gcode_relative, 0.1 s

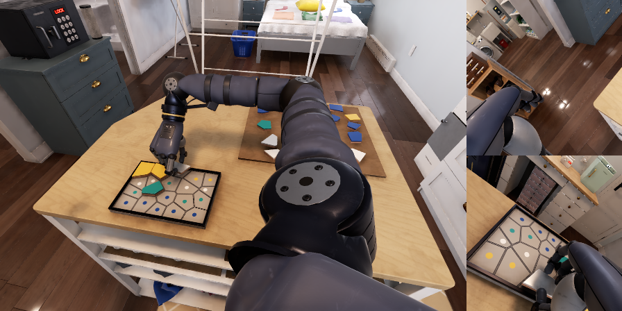R 431 -365 35, 0 0 -100, -25 97 0, 13, tips 18 27 107, 18 66 108, 6 44 63, -10 43 57, -22 42 51. L 610 -9 232, 1 0 -100, -100 0 -1, 96, tips 15 12 123, 21 -106 124, 4 -106 125, -13 -107 122, -28 -104 102. Base. Head -61 44. Camera 90 -72 496, 35 -63 -70, -88 -48 0

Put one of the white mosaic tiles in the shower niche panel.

T1 G91 G1 X0.3 Y-0.1 Z-0.2 A0.0 B0.0 C0.1 S0.0
T1 M100 (thumb) -1.0 1.1 0.2
T1 M100 (middle) 0.0 1.0 -0.9
T1 M100 (ring) -0.9 0.3 -1.3
